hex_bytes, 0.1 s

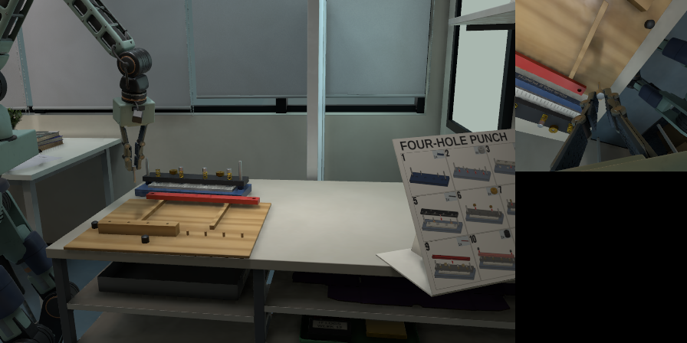R -353 292 1272, -15 97 21, -82 0 -58, 14. Base. Camera 439, -1 25 97, 100 2 0

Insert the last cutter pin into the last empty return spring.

720725828800800800FFF800800800
